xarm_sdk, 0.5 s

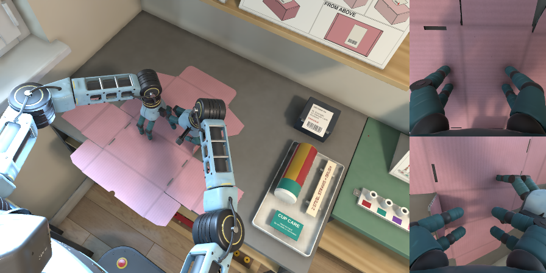R 576 94 82, 2 43 -90, -4 90 43, 40, tips 19 -28 112, 19 28 112, -19 28 113, -19 -28 112. L 571 210 16, 0 0 -100, 100 0 0, 93, tips 18 54 131, 19 -55 131, -19 -55 131, -19 55 131. Base. Camera 182 -206 940, 42 23 -88, 56 -83 5
right.set_servo_cartesian([575.7, 94.4, 81.6, 154.6, 1.8, -178.5])
right.set_gripper_position(302)
right.move_thumb(18.6, -27.9, 112.2)
right.move_index(18.6, 28.0, 112.3)
right.move_middle(-18.6, 28.3, 112.5)
right.move_ring(-18.6, -28.0, 112.3)
left.set_servo_cartesian([570.8, 210.0, 15.8, 179.9, 0.2, 89.7])
left.set_gripper_position(709)
left.move_thumb(18.5, 54.5, 131.0)
left.move_index(18.6, -54.9, 130.9)
left.move_middle(-18.6, -54.9, 131.0)
left.move_ring(-18.6, 54.6, 131.3)
base.move(0.0, 0.0, 0.0)

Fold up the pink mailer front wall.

right.set_servo_cartesian([519.6, 75.4, 106.1, 164.5, 11.6, -159.0])
right.set_gripper_position(303)
right.move_thumb(18.6, -28.8, 112.8)
right.move_index(18.6, 28.0, 112.2)
right.move_middle(-18.6, 27.8, 112.0)
right.move_ring(-18.6, -27.7, 112.2)
left.set_servo_cartesian([570.5, 209.8, 5.1, 180.0, 0.1, 89.8])
left.set_gripper_position(597)
left.move_thumb(17.9, 53.7, 131.4)
left.move_index(18.6, -50.9, 132.0)
left.move_middle(-18.6, -49.9, 132.0)
left.move_ring(-18.6, 53.2, 131.4)
